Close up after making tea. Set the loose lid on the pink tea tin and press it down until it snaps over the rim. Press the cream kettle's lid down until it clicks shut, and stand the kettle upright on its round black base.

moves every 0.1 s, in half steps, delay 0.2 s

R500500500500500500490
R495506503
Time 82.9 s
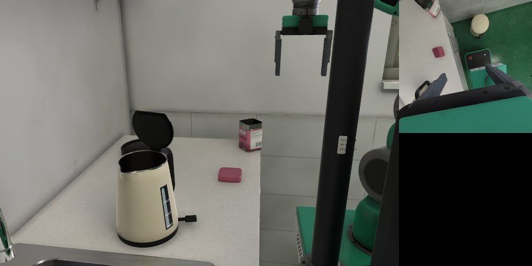C519 R568541483500600500598500482110e604501403

R483518508
R467534516
R452550524
R440564531
R433574535
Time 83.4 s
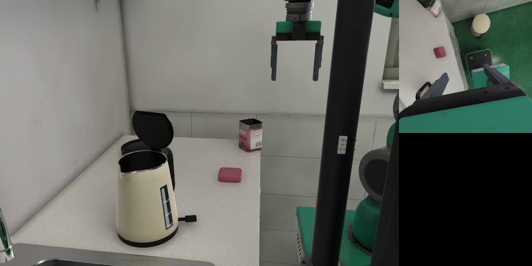C519 R563545485500600500598499482100e604501405

R427578539
R425580539
R425580539
R425578537
R425578537
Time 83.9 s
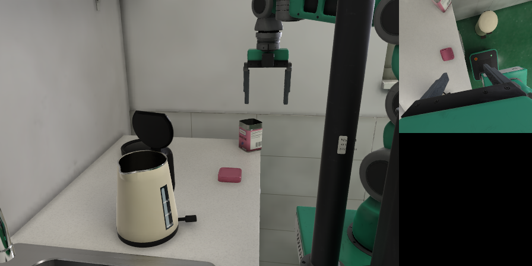C519 R545565495501600499598499482100e597502417

R425580539
R427580539
R429582538
R441590529509500502500
R461596518518500500500
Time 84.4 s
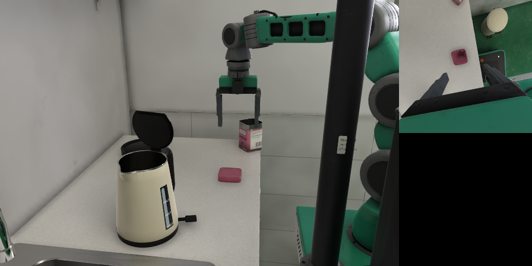C519 R526585504501600499598499482100e585507431

R486594503526500498500
R504588493530500497500
R512568491528500497500
R511544493522498497500
R507524496514498497500
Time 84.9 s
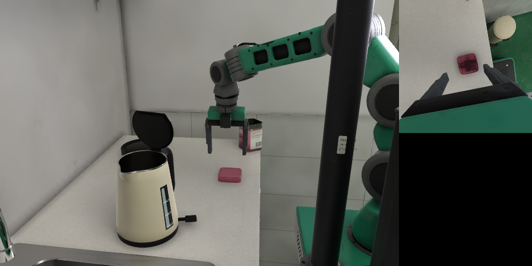C519 R520609506503599516598500482100e578510433

R504512499506500499500
R502504500
R502502500
hold
hold
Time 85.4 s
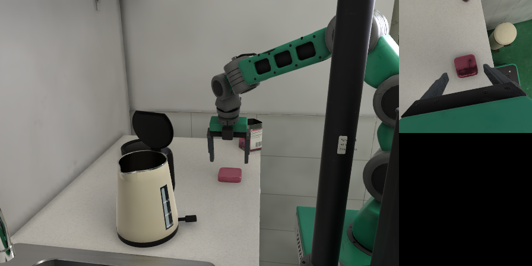C519 R521613505504597524598500482100e578510430

R500502500
R501512504
R501524506
R502538510
R503546512
R503546512
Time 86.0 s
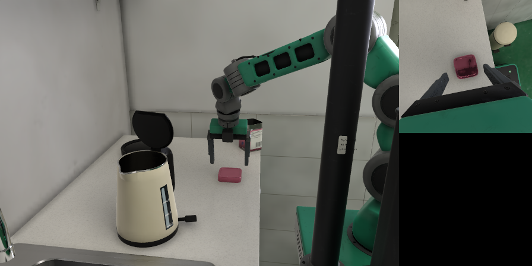C519 R522616506504597524598500482100e578511431

R502540510
R502534508
R501526506
R501514504
hold
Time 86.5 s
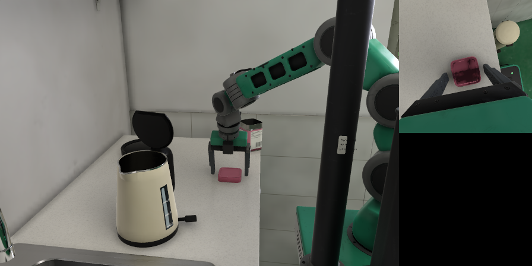C519 R522627509505597523598500482100e574514435

hold
R500500500500500500469
hold
hold
hold
hold
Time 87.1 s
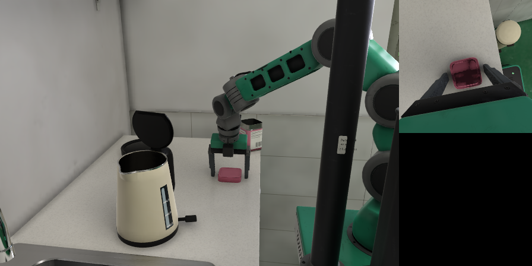C519 R522629509504597524598500482100e574515435

hold
hold
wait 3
R500496500
R500482500e501484498
R500464500e501470498
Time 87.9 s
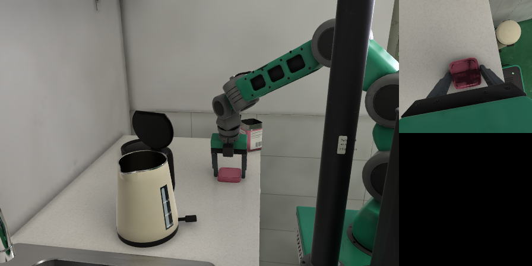C519 R522628509504597524598500482081e574515435

R500452500e503460497
R500458500e501462498
R500464500e500464500
R500470500e498466500
R500480500e497470503
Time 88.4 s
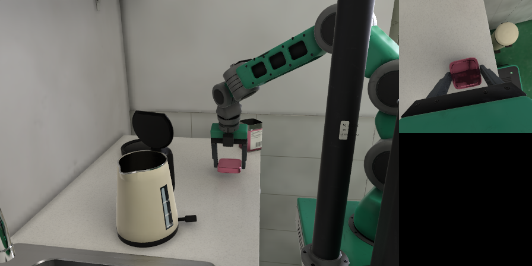C519 R522619509504597524598500482081e574508435

hold
hold
hold
hold
hold
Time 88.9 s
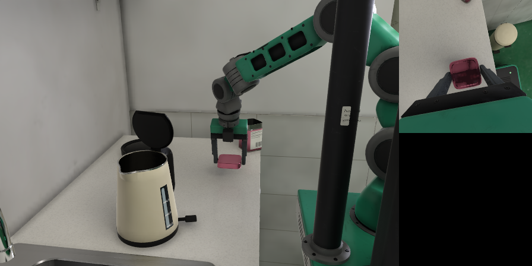C519 R522616509504597524598500482081e574502435

R503484505
R505468513500498500500
R512450530500488500500
R520442547500478500500
R528432563500470500500
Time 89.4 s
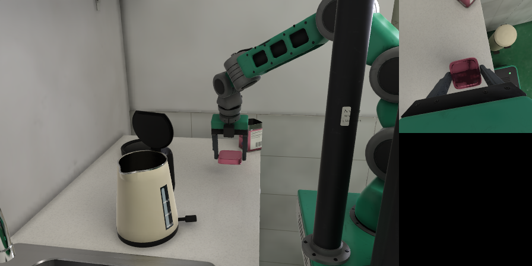C519 R523610512503597524599500485081e576501435

R530428573500466500500
R532434581500466500500
R536446588502464500500
R540466595502464500500
R544484600500466500500
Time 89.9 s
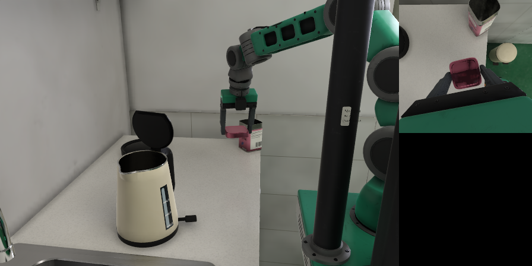C519 R530595528497597523599500511081e580499438

R545502604500466500500
R544512602502468500500
R540512593502480500500
R532510581
R523506558
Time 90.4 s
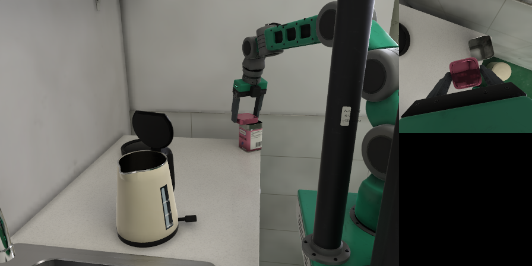C519 R541593554491597521591500541081e582506454

R515504535
R507500519
R504502509
hold
R500500502
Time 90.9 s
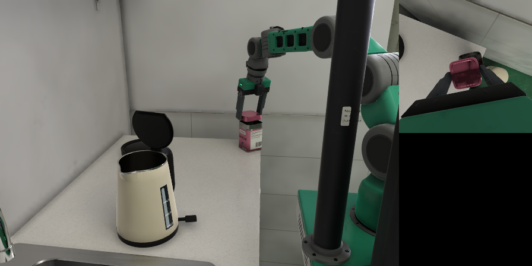C519 R546595566490597522591500541081e583514464

hold
hold
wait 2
R507504513
R513510526
R514518530500500502500
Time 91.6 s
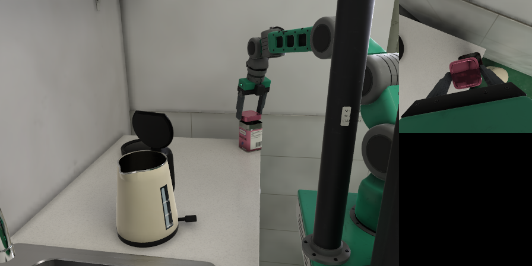C519 R546595566490597522591500541081e583514464

R510524522
R507526513
R503528505
R500528502
R500524500
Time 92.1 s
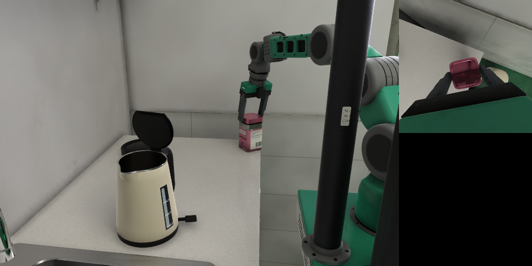C519 R548599572490597522591500541081e583519469

R500514500
hold
hold
R500510500
R500516500
R498522500
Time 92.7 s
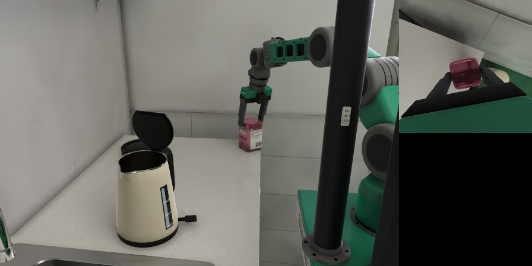C519 R548604572490597522591500541081e583520470

R498526500
hold
hold
R500514500
R500506498
R500504498
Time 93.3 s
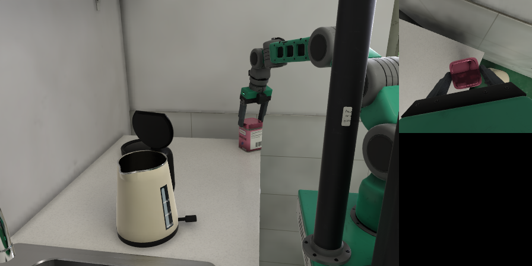C519 R548604572490597523591500541081e583521470

hold
hold
R500504498498500499515
hold
hold
hold
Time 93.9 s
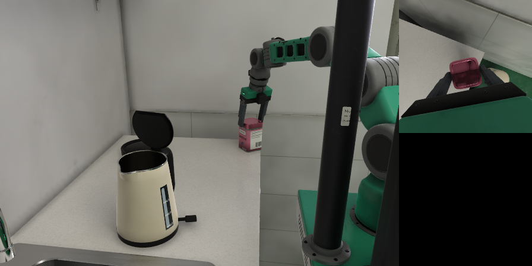C519 R548604572490597522591500541081e583520470

R500500500500500500500
hold
R502490500
R501478498
R498460490500498500500
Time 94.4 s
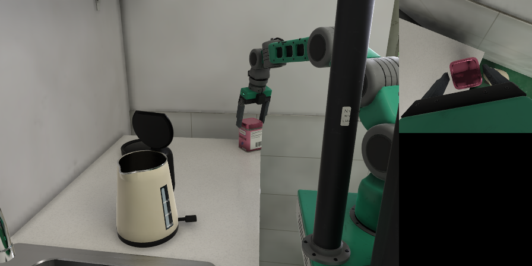C519 R548604572490597522591500541096e583520470

R493444481500494500500
R484442469501486498500
R473454457501474498500
R465470449501466496500
R459476444501462496500
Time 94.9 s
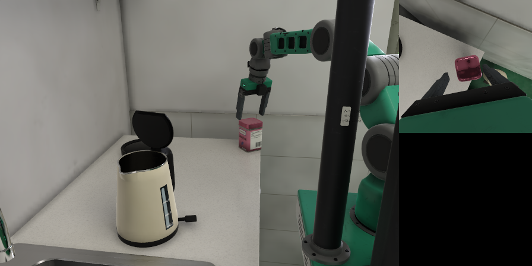C519 R547594568490597522589499546096e583515465

R459480442501462496500
R456478441501460496500
R457478443501462496500
R457478443501462496500
R459480442503462495500
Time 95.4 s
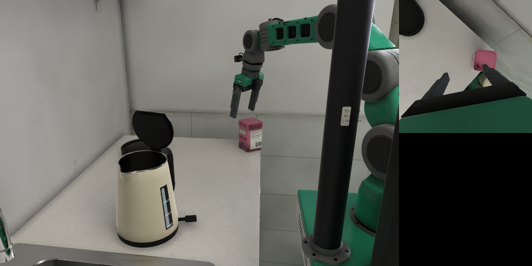C519 R537587554486597520569495572096e583507456

R459480442503462495500
R458478440500462494500
R459478442500462494500
R457478443501462496500
R459478442501462496500
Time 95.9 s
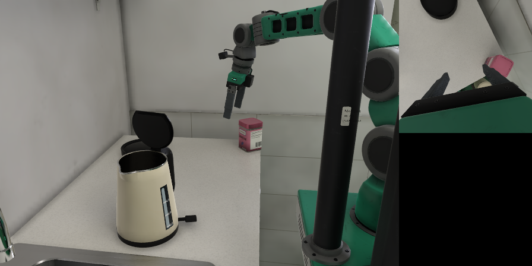C519 R525581537484597517538490592096e581501445

R459478442501462496500
R457480443501462496500
R459480442501462496500
R459478442501462496500
R459478442501462496500
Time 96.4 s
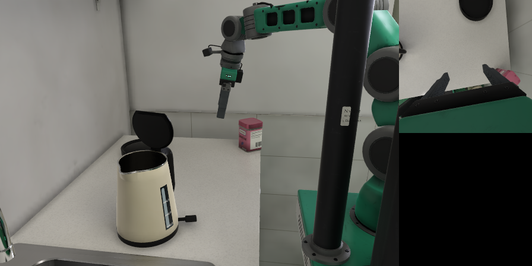C519 R514576522483598513504487599096e581498439

R458478440501462496500
R459478442503462495500
R459478442503462495500
R459478442501462496500
R459480442501462496500
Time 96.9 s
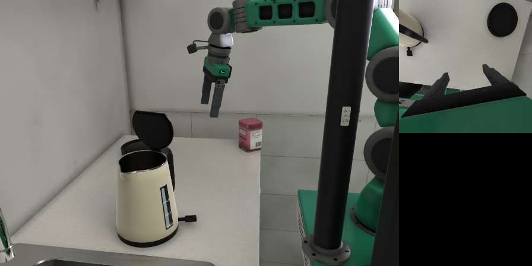C519 R505571509484598510473486595096e579497435

R459480442501462496500
R459480442501462496500
R459478442501462496500
R459480442501462496500
R459478442501462496500
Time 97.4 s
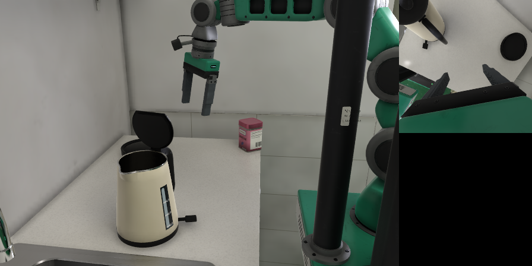C519 R493565492485599506439486578096e576497431

R459478442501462498500
R462480446501464498500
R468484452501468496500
R474486461501476498500
R481492472501482498500
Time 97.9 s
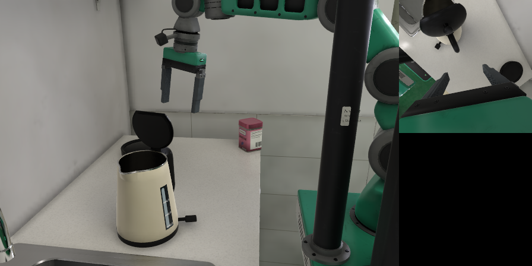C519 R483560479487599504418487556096e572497430

R489494482500488500500
hold
R500502500500500500500
hold
hold
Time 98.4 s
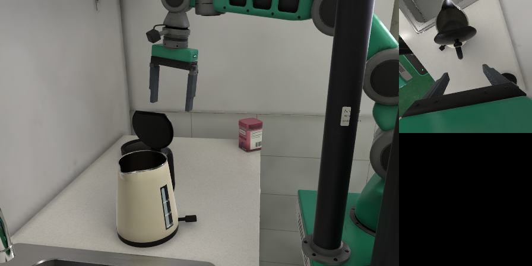C519 R479557473488599503411488543096e569498429

hold
R494502485500500500460
R486502468500500500460
R478504454500500500460
R472504447
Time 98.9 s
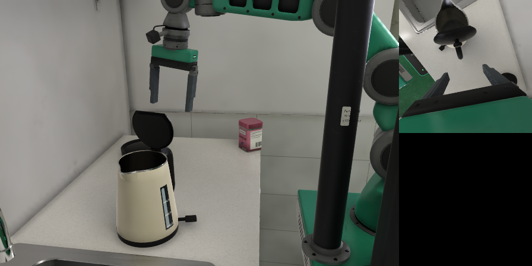C519 R479558472488599503411488544096e569498428

R471506443500500500463
R471506443
R474506447
R477506448
R474510447
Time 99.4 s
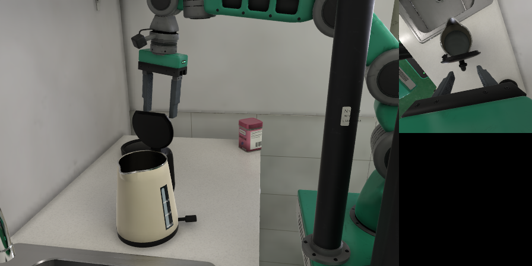C519 R472559458488599503411488544060e567499424

R471520443
R471536441
R473548443
R478556452
R483558463
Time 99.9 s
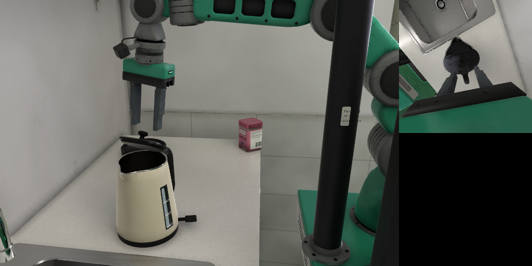C519 R465563444489599503411488544050e563500420

R488548476
R493536487
R497530495
R500524498
R500516500
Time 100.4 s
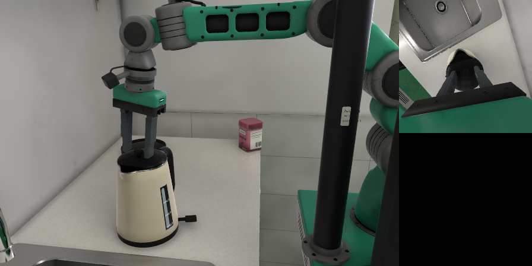C519 R461576436489599503411488544050e560502417

R500514500
R500500500498500499500
R503486505
R513472528496500499500
R527466551493500498500
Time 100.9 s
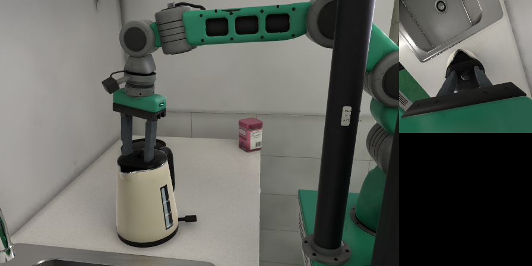C519 R461578435489599503411489544050e560503417

R538482577493500496500
R544498592492500494500
R549506597492498494500
R549506599493500496500
R545506590495500495500
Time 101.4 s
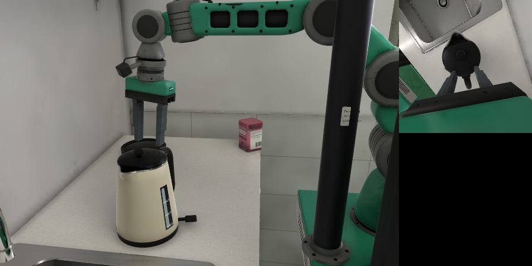C519 R468573450492600498410494544050e562502424

R538504577495500495500
R526504555
R518502539497500497500
R511500518
hold
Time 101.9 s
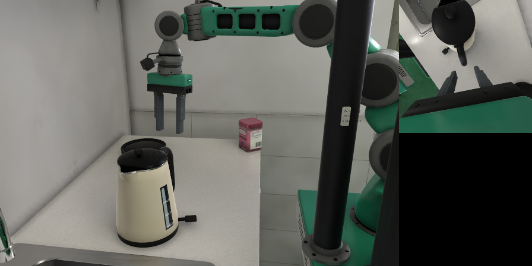C519 R478574471496600493410499544050e562504436

hold
hold
hold
R497510497497500503500
R496522493491500506500
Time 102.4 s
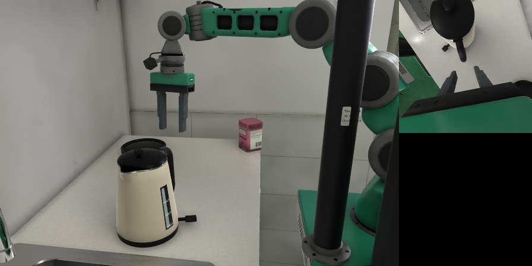C519 R479574473497600492410500544050e561505438

R495538489483500508500
R494552483478500510500
R493566479472500513500
R491572473467500516500
R491572471465500517500
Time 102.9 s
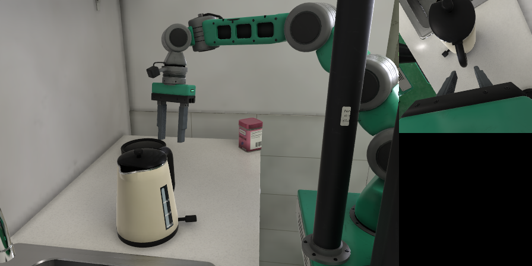C519 R478583471491598480410500544050e560507442

R488570468465500517500
R485562463469500516500
R484554459472500513500
R483542465480500511500
R485536471485500508500
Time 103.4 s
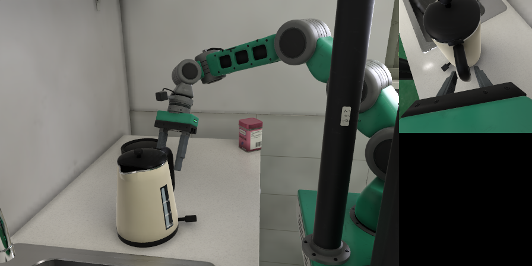C519 R475600462478586454410500544050e558515452

R490528478
R492522483
R495514489
hold
hold
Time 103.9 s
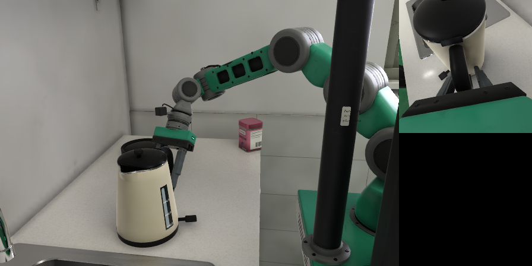C519 R471608456475581447410500543050e555520454

hold
hold
R500498500500500500462
hold
hold
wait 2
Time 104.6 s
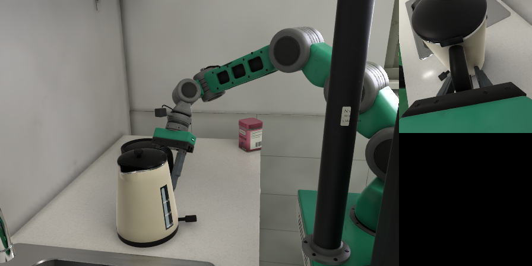C519 R471608456475581447410500543050e555520453

hold
hold
hold
R500500498
R500492498
